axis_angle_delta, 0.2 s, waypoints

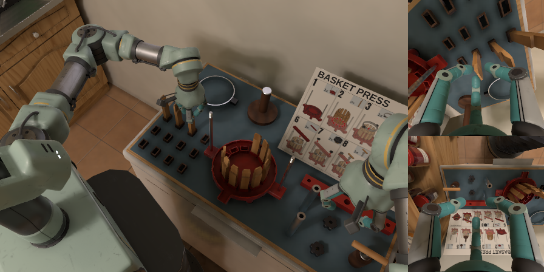R 488 -285 363, 0 0 -100, 23 97 0, 44, tips 0 -30 146, 26 15 146, -26 15 147. L 475 230 127, 0 0 -100, -30 96 0, 22, tips 0 27 146, 13 -8 147, -13 -8 147. Base. Camera 141 -289 990, 31 42 -85, 78 -63 -3

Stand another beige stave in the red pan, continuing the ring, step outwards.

right position: 0.0 0.0 0.0; thumb: 0.0 0.1 -0.1; index: 0.0 0.1 0.0; middle: 0.0 0.0 -0.1
left position: 0.0 0.0 -0.2; rotation: -0.22 -0.95 -0.22 0.1; gripper: 2.3; thumb: 0.0 0.0 0.0; index: 0.0 0.0 0.0; middle: 0.0 0.0 0.0
base: 0.0 0.0 0.0
